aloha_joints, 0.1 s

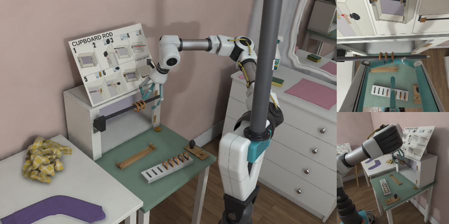R joints 126 44 -104 101 -91 79 4, 628 -145 292, 44 -1 -90, -55 -79 -26, 37, tips 0 -7 200, 5 4 199, -53 30 199. Torso joints 265. Base. Camera -282 939 1133, 49 -68 -54, -79 -61 7
[2.193, 0.767, -1.814, 1.762, -1.580, 1.373, 0.075, 0.21, 0.000, -0.007, 0.200, 0.005, 0.004, 0.199, -0.053, 0.030, 0.199, 0.265, 0.000, 0.000, 0.000]

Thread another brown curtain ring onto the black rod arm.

[2.177, 0.767, -1.817, 1.844, -1.516, 1.417, 0.172, 0.20, 0.000, -0.006, 0.200, 0.005, 0.004, 0.199, -0.053, 0.030, 0.199, 0.265, 0.000, 0.000, 0.000]
